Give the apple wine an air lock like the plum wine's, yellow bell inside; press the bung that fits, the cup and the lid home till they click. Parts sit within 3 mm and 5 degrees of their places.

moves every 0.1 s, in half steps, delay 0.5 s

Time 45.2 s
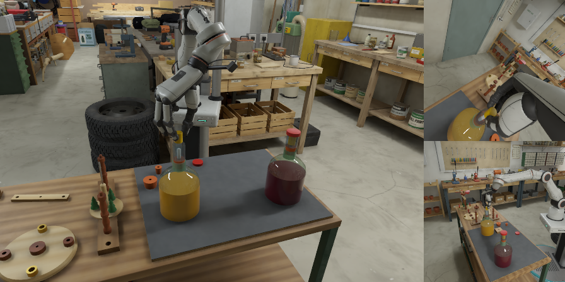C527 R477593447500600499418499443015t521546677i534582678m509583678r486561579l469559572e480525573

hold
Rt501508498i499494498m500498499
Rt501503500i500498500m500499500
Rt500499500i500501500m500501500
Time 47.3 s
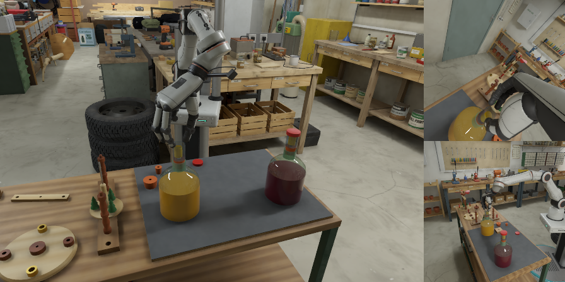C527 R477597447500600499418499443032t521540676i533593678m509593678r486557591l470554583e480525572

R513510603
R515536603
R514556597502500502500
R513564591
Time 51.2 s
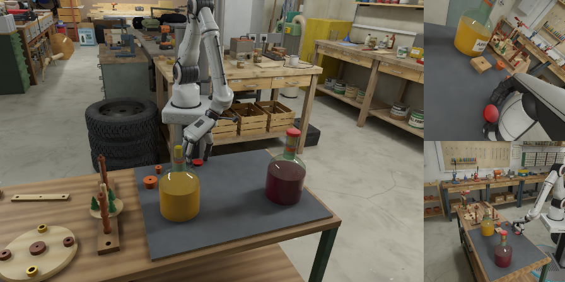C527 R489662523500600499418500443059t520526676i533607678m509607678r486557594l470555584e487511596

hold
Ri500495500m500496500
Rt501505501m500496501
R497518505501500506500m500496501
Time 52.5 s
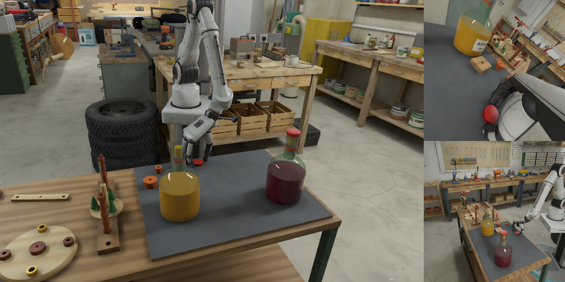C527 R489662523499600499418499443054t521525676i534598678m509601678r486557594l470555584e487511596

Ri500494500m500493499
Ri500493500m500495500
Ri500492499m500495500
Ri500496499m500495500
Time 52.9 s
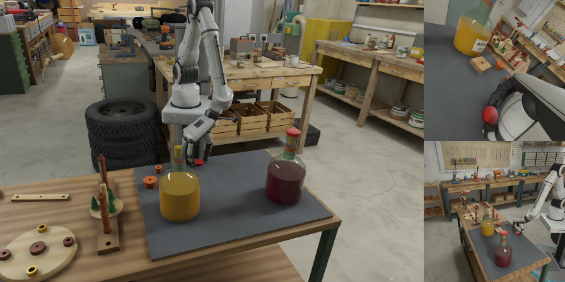C527 R489662523499600500418499443048t521525677i534590678m509599679r486557594l470555584e487511596

Rt500501500m500495500
Rm500499500
Rt500508499i499493498m500499499r500500499
R501520504t500512499i498491498m500497498r500500496l501501497
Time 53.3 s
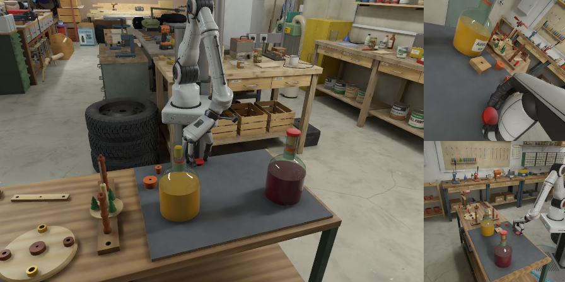C527 R489662523499600499417499444043t521525677i534587679m509591678r486557594l470555584e487511596

Rt500513499m500496498l501501496
Rr500500496
Rt501514499i499490498m500496499r500500496l501501496
R499518504i499490497r499500496
R498500502t501514498i499489497m499495498r499500496l500501497
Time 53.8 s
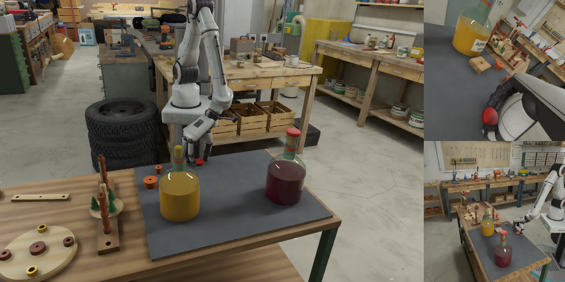C527 R489662523499600499417499444042t521525677i535587679m509588678r486557593l470555584e487511596

R495478497t501514498m499495498r500501496l500501497
R493444481499500504500
R490416465499500504500t501511499i498493498m500496499r500501496l500501497
R488406455501500504500r499501497
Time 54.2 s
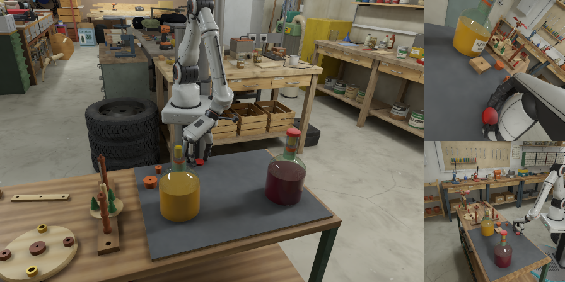C527 R489661523499600499417498444041t521525677i534587680m509588678r486557588l470557579e487511596

R487404449501500504500t502512499i498492498r499502498l500501498
R487408445501500504500t502513498m500495498r500502498
R486410443501500504500t502514498
R488412439501500506500r500502498l500500499
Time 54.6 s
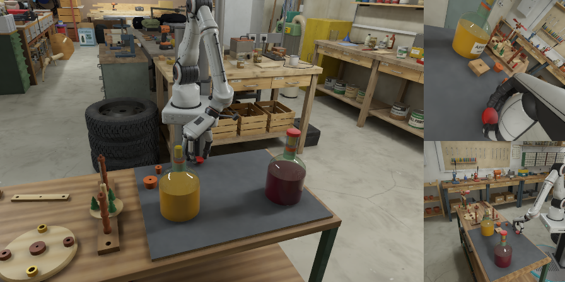C527 R488654520497600499418497443038t520526677i535585679m509588678r486558583l470558575e483509602

R487414437499500506500
R487420435499500506500
R486420431
R486424427499500504500
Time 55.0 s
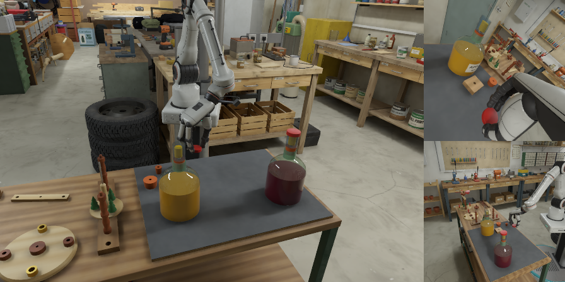C527 R485634509495600500418495443039t521526677i534585679m509587678r486560580l469559573e479506606

R487428425499500506500
R487432421499500506500
R488438419499500504500
R487446413499500504500
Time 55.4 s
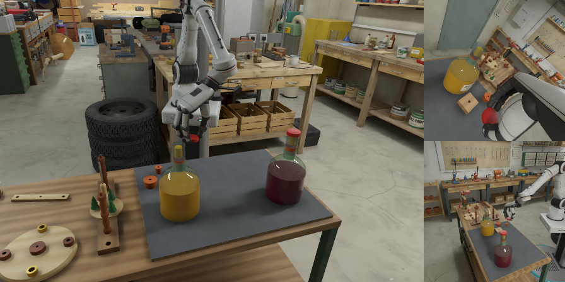C527 R482613493491600500418492443038t521526677i534585679m509587678r486561579l469559572e479507603

R488454407499498504500t501512498
R490472402497498505500t501513498
R492490404497500505500t501514498i498491497
R495510420
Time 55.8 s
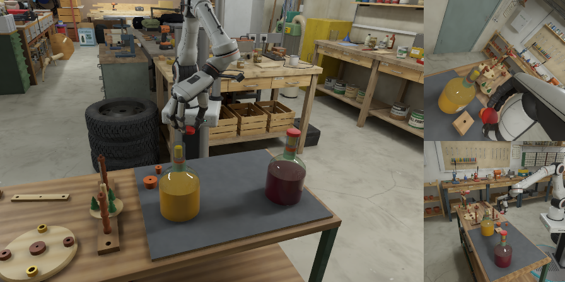C527 R480600478487599501418490443038t521526677i534585679m509587678r486561579l469559572e481511593

R498518441
R499512472
hold
hold
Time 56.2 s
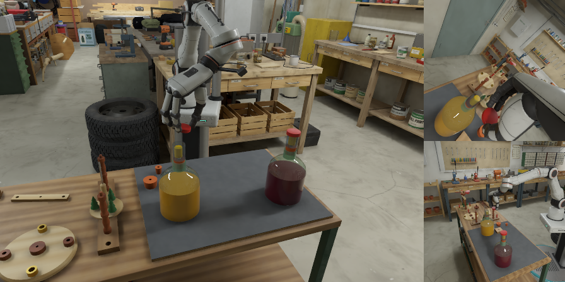C527 R478592457484599501419488443039t521526677i534585679m509587678r486561579l469559572e484523576

R498498502t502511499i499493498m500497499
Rr500500501l501500501
R493500497498500500500r500499502
R491498493
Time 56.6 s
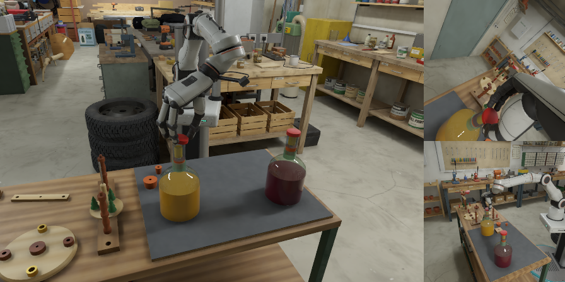C527 R477595446483599501419487443038t520526677i534584679m509587678r486561579l469559572e485529569

R493502495
R496506501
R498506502
R496504503
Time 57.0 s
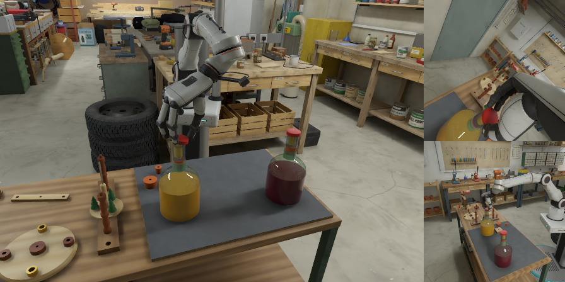C527 R477595446483599500419486443039t520526677i534584679m509587678r486561580l469559573e485529569

R494504503499498496500
R492502503499498492500
R490500504498500488500
R490502504499500484500
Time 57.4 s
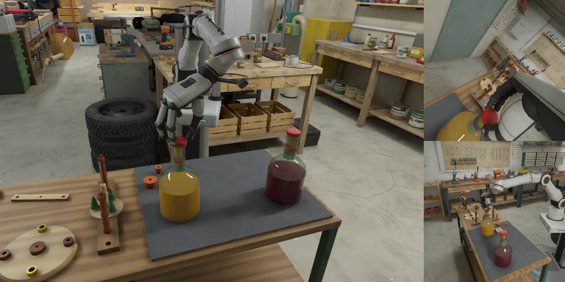C527 R476596445483599500419486443039t520526677i534584679m509587678r486560581l469559573e485530568

R490504504499500484500t502512498m500496499
R490504502499500484500
R494502503498500490500t502513498i498492498r499500499
R496502503t501510499i499494498m500497499
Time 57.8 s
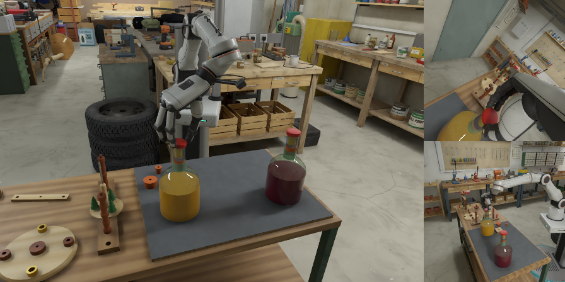C527 R476597445487599499419489443039t521526677i534584679m509587678r486560581l469559573e483528570

Rt500503500i500498500m500499500r500501500
R496500503t500499500i500501500m500501500r501500500
R496498503t500499500m500502500
R498496502t500499500i500502500m500502500
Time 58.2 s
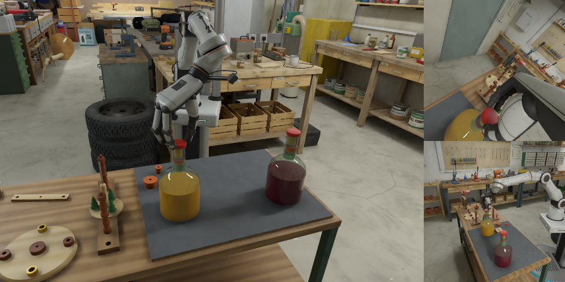C527 R475598445498600499418498443039t521526677i535584679m509587678r486560581l469559573e480527571

R506488509502500498500t500498500i500503500m500503500
R513480514t500496500i499507499m500507500r500499502l500499502
R510482511t500499500i500511499m500511500r499498506l501498505
R503492506t500503500i499513498r499498505l500498504
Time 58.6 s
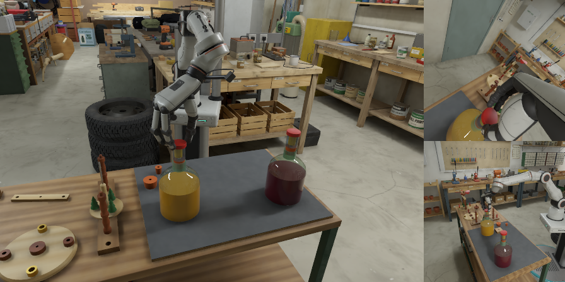C527 R475598445499600498418498443042t521524677i535586680m509588678r486560581l469559573e480526571

Rt500506499i499508499l501497505
Rt500507500i499502500r500497505l501497504
Rt500506500i500499500l501498504
Rt500505500r500499504
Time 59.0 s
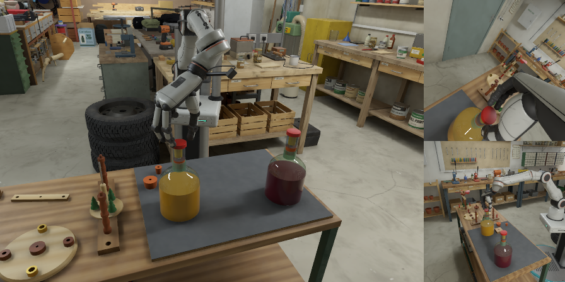C527 R477596447500600499418499443054t521521677i534596679m509598678r486559585l469557577e480525572

R499496504t500504500r500500503l501501502
Rr500501502l501501502
Rr500501502
Rl500501502
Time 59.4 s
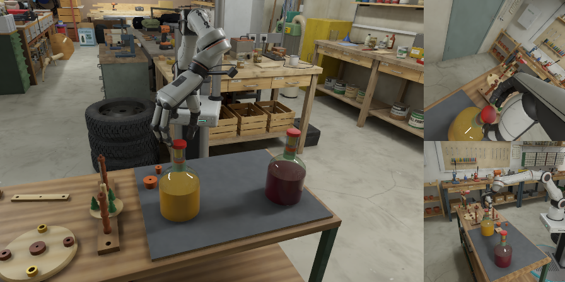C527 R477596447500600499418499443051t521528677i533601678m509601678r486556590l470554581e480526572

hold
Rr500500501
Rt500506500i500495500m500494500
Ri500490500
Rt500506500i500495500m500494500
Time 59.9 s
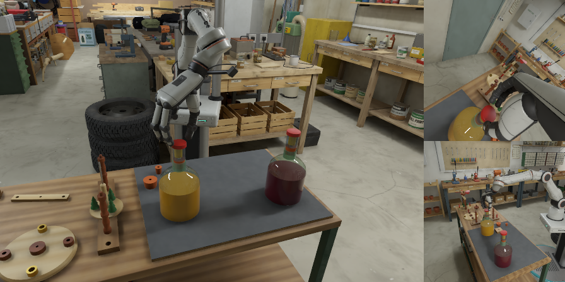C527 R477595447500600499418499443047t521532677i534600678m509601678r486557593l470555584e480525572

Rt500505500i500495500m500494500
Rt500501500i500499500m500499500
Rt500509498i499494499m500495498r500501498l500500498
Rt500502500i500498500m500498500r500501500l500500499
Rt500508498i500497499m500495498r500500499l500500499
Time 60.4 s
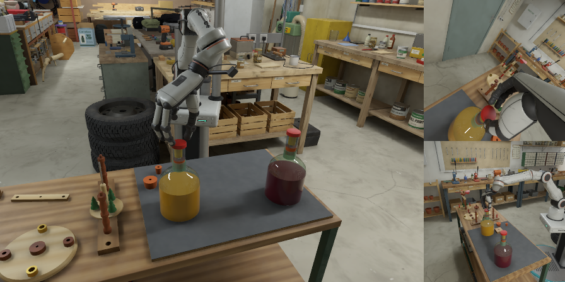C527 R477596447500600499418499443034t522538677i534593678m509595678r486557594l470556585e480525572

R498502502t500498501i500501501m500501501r500500501l501500501
R496510503
R496518503502500500500m500502501
R498526502
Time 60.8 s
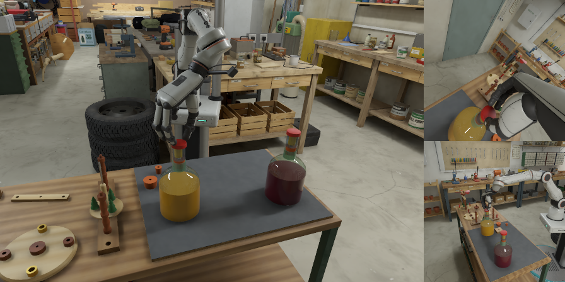C527 R477596447500600499418499443023t522545676i533589678m509590677r486557593l469556584e480525572

R499534504m500503502
R499542504502502498500t499497500m500504502
R499544504m500505503
R499544504
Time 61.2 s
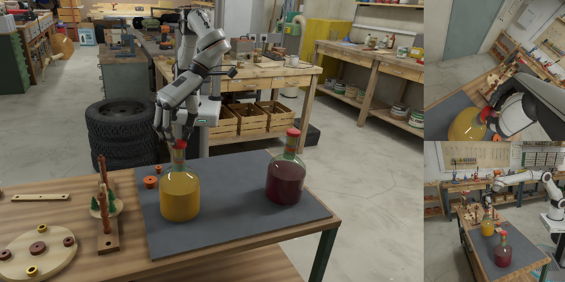C527 R477596447500600499418499443023t522544676i533590678m509588676r486557594l470556585e480525572

R501544504t500497501i501501499m500506504
Rm500507505
Rm500507504
R501536504t501504499i499497499m500503502r500500498l500500499
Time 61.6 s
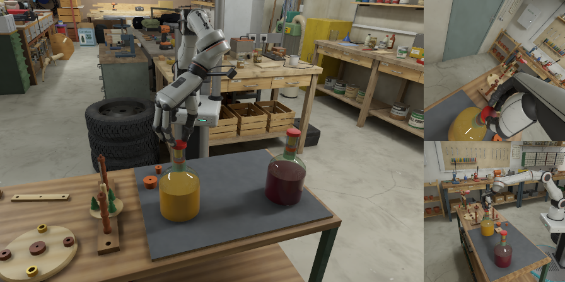C527 R476597446500600498418499443023t521544676i533589678m509587675r486557594l470556585e480526571

R501524504t501510498i499494499m500499501r500500496l500500496
R499510504t502517495i498491498m500496499r500500496l501500496
R499496504t502518495i499490498m500494499r500500496l501501496
R499490504t502514496i499493498m500497499l501500499
Rt501502499i499500500m500507502r500500501l500500501
R496490503500500500500t500489501i500509500m501515503r500500503l500500502
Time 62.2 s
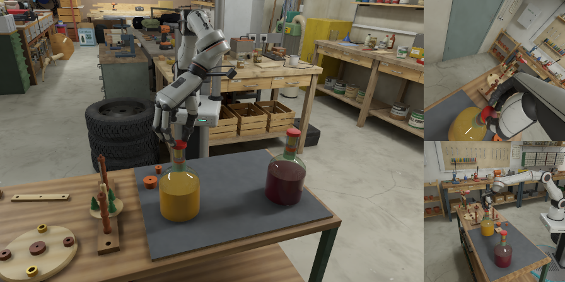C527 R477597446500600499418500443023t521544676i534589677m508588675r486557593l470556584e480526571

Rt500485501i500513500m501516503l500500503
Rt500485502r500500503
Rt500493501r500500503l500500502
Ri500501500l500499502
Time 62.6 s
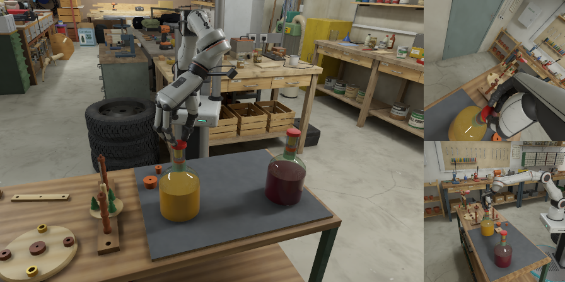C527 R477596447500600500418500443018t521547675i534588678m508585675r486557589l470556580e480526571

hold
R498508502
R498526502
R498530502
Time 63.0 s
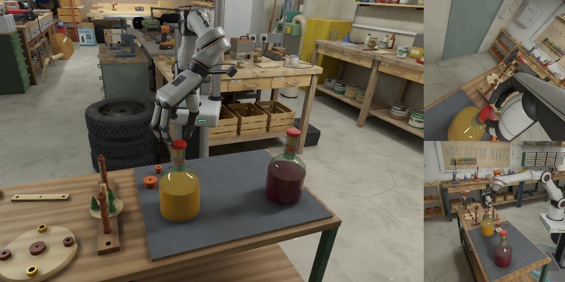C527 R477595447500600500418500443046t521533676i534601678m509600678r486557592l470556583e480526571

R498514502
hold
hold
hold
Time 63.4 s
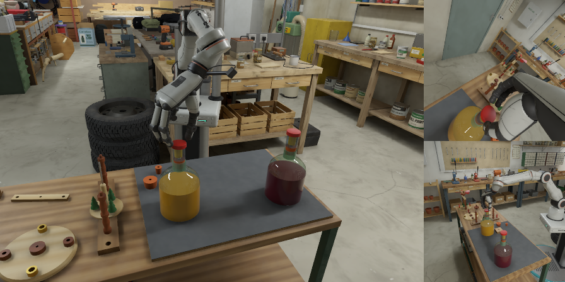C527 R477598447500600501418500443048t521532677i534601678m509601678r486557594l470555585e480526571

Rt500506500i500496500m500495500
hold
Rt500501500i500496500m500495500
Ri500496500m500499500
Rt500505499i500499500
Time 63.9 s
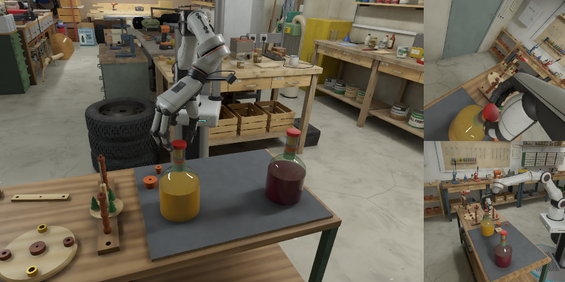C527 R477600447500600500418500443048t521532677i534601678m509601678r486557594l470555585e480526571

Rt501512498i499498500m499497499r500500497l500501497
Rt501517497i499496499m499494498r500500496l501501496
R498498502t501517496i499494498m500493497r500500496
Rt501517496i499493498m500492498r500500496l501501496
R498494500r499500496
R498492502r499500496l501501497
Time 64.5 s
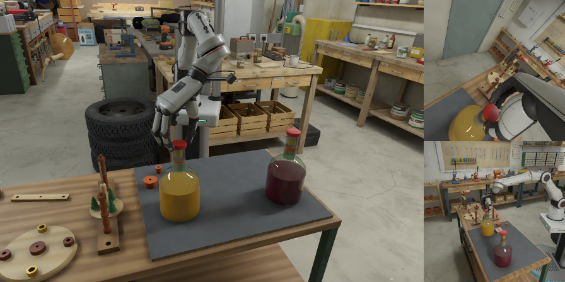C527 R477600447500600500418500443042t521534677i534597678m509597678r486557594l470555585e480526571

Rr500501496l500501497
hold
Rr500501496l500501497
hold
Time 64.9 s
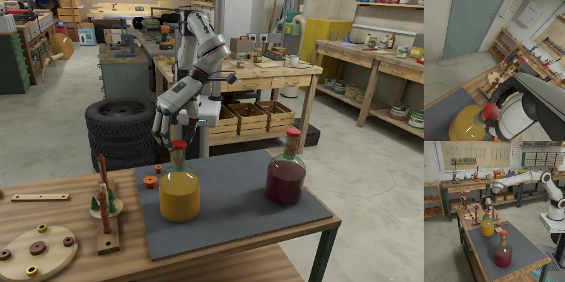C527 R477600447500600500418500443039t521536677i533597678m509596678r486557589l470557579e480526571

Rt501508499i500496500m500496499r500500499l500500499
Rt500499500i500499500m500499500r500500502l500499502
R496494501i500501500m500501500
Rt500499500i500502500m500502500
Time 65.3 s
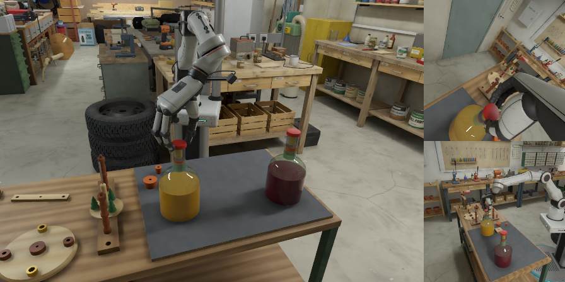C527 R477600447500600501418501443039t521536677i533597678m509596678r486558584l470558576e480526571

Rt500499500i500503500m500503500
Rt500499500i500503500m500503500
Rt500497500m500503500
hold
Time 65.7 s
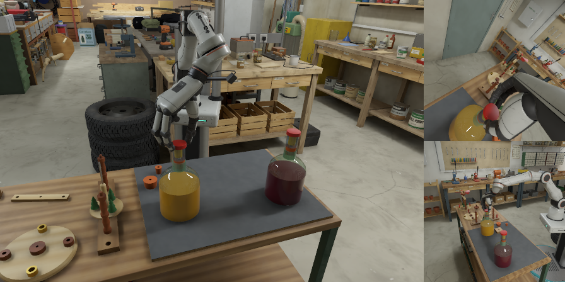C527 R477600447500600500418500443041t521534677i534597678m509596679r486558584l469558576e480526571

hold
Rm500502500r500499503l500500502
Rt501500500i500501500r500501505
Rr500500505l500500502
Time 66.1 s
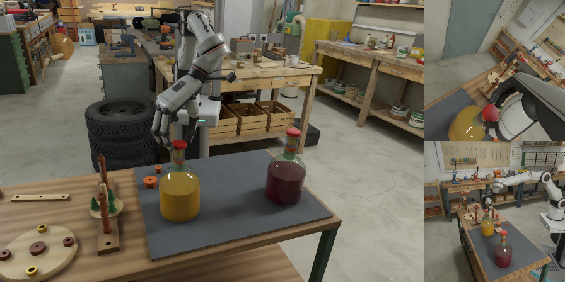C527 R477599447500600500418500443047t521532677i534600678m509600679r486558584l469557576e480526571

R499506504m500500499r499501505l500500502
R499520504r499500503l500500502
R500530502r500500503l500500502
R500532500r500499502l500500502
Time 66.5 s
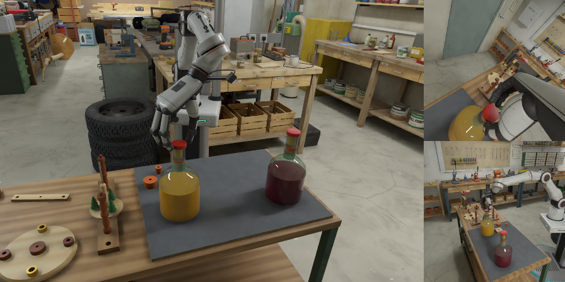C527 R477599447500600500418500443051t521530677i534601678m509603679r486558588l469557578e480526571

R498524502l501500502
R498510502498498500500
Rl501499502
hold
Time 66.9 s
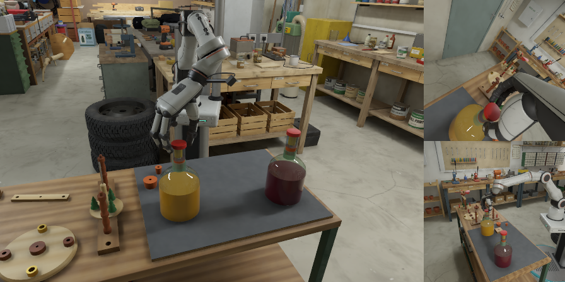C527 R477603447500600500418500443051t521530677i534602678m509602678r486558592l469557580e481527571

Rt500507499i500495500m500496500l501498502
hold
Rt500506500i500495500m500496500
Rt500503500i500495500m500496500
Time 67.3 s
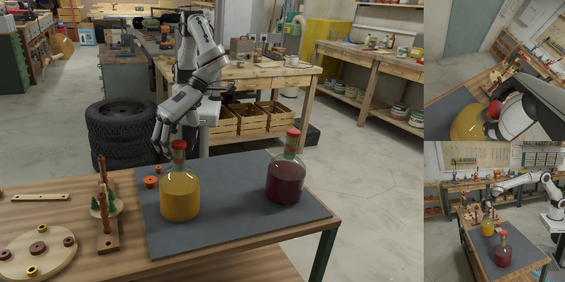C527 R477607447500600500418500443051t521530677i534602678m509602678r486557593l469557583e481527571

Rt500503500i500495500m500496500
Rt500499500i500495500m500496500
Ri500494500m500496500
Ri500499500m500496500
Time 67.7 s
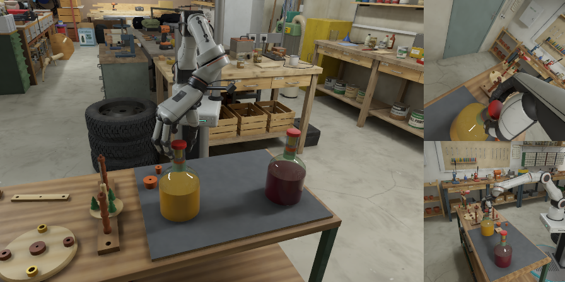C527 R477607447500600500418500443040t522536676i534597678m509598678r486557593l470555585e481527571

Rm500496500
Rt500502500i500497499m501500500
Rt501517496i499489497m500493497r500500498l500501498
Rt502530491i498483495m499487494r500500496l501500496
Rt502530491i497483495m499486495r500500496l501501496
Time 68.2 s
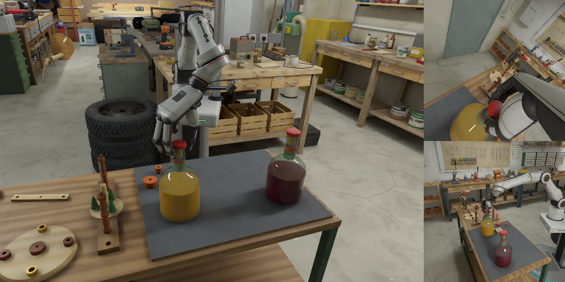C527 R477607447500600500418500443035t521536677i534592679m509592678r486557593l470555585e481527571

Rt503529491i497483495m499486495r500500496l501501496
Rr500500496l501501496
Rr500501496
Rr500501496l500501497
R501496504500500502500r500501496l500501497
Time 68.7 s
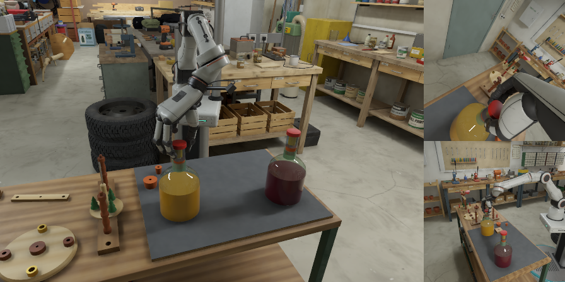C527 R477607447500600500418500443030t521539676i535590678m509591677r486557590l470556581e481527571

R505494503501502508500
R503492504499502504500t503531490i497482494m500486494r500501497l500501497
R497490507493500493500t504535488i496479493m500483493r499501497
R491490506496498487500t505538486i496477492m499481492r499502498l500501498
